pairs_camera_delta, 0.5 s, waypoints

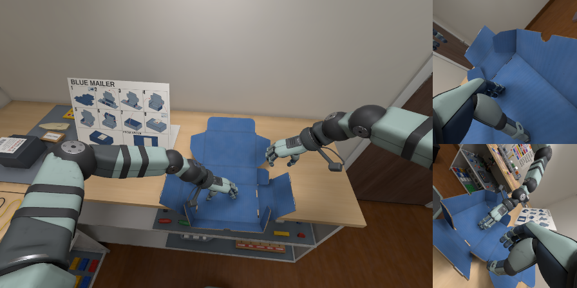R 197 60 621, 0 56 83, -100 -7 5, 39, tips 13 9 105, 17 61 105, 3 60 105, -11 61 102. L 19 196 730, 2 66 75, -100 9 -5, 81, tips 13 11 103, 17 -88 105, 4 -90 105, -10 -90 102. Base. Head 6 49. Camera 1511, 0 -66 -75

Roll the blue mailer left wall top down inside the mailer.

R: position x=-17 y=+9 z=+48 rotation rx=+0.4 ry=+0.0 rz=-0.5 grip=-12 thumb thumb_x=+0 thumb_y=+12 thumb_z=-1 index index_x=+0 index_y=-4 index_z=+0 middle middle_x=+1 middle_y=-1 middle_z=+0 ring ring_x=+0 ring_y=+0 ring_z=+0 | L: position x=-1 y=+5 z=+4 rotation rx=-0.5 ry=-1.2 rz=+0.9 thumb thumb_x=+0 thumb_y=+0 thumb_z=+0 index index_x=+0 index_y=-1 index_z=-1 middle middle_x=-1 middle_y=-1 middle_z=+1 ring ring_x=+0 ring_y=+0 ring_z=+0 | base forward=+0 left=+0 turn_left=+0.0
